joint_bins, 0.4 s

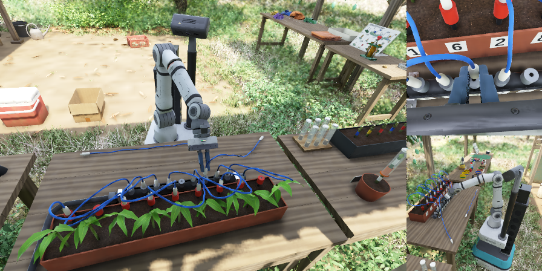R joints -31 3 111 -30 26 39, 568 245 107, 69 16 -70, 24 -97 1, 12. Torso joints 186. Base. Camera 1111 208 726, -77 3 -64, -2 100 6

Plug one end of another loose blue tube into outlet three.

127 130 133 120 123 138 1 128 128 128 128
